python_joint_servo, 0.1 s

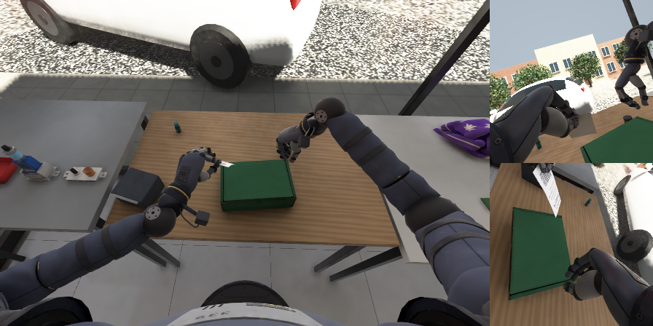R joints 42 30 -43 89 58 -80 -17, 547 -146 142, -15 -15 -98, 56 80 -21, 7, tips 15 35 125, 21 58 126, 4 58 125, -12 59 122, -27 61 109. L joints 11 47 -55 124 131 38 -76, 480 83 211, 63 -46 -63, -69 3 -72, 0, tips 14 -37 124, 21 -47 125, 4 -51 124, -12 -58 121, -27 -49 109. Torso joints 804. Base. Head 0 54. Camera 123 0 706, 58 0 -81, 0 -100 0
right.servo_j([0.729, 0.525, -0.747, 1.558, 1.006, -1.396, -0.299])
right.gripper.move(0.007)
right.move_thumb(0.015, 0.035, 0.125)
right.move_index(0.021, 0.058, 0.126)
right.move_middle(0.004, 0.058, 0.125)
right.move_ring(-0.012, 0.059, 0.122)
right.move_little(-0.027, 0.061, 0.109)
left.servo_j([0.200, 0.816, -0.954, 2.165, 2.280, 0.656, -1.334])
left.gripper.move(0.000)
left.move_thumb(0.014, -0.037, 0.124)
left.move_index(0.021, -0.047, 0.125)
left.move_middle(0.004, -0.051, 0.124)
left.move_ring(-0.012, -0.058, 0.121)
left.move_little(-0.027, -0.049, 0.109)
torso.move(0.804)
base.move(0.000, 0.000, 0.000)
head.move(0.001, 0.950)

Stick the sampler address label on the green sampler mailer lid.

right.servo_j([0.729, 0.525, -0.746, 1.557, 1.007, -1.395, -0.300])
right.gripper.move(0.008)
left.servo_j([0.179, 0.609, -1.012, 2.128, 2.176, 0.835, -1.436])
left.move_thumb(0.016, -0.045, 0.122)
left.move_index(0.021, -0.044, 0.123)
left.move_middle(0.005, -0.049, 0.123)
head.move(0.000, 0.948)
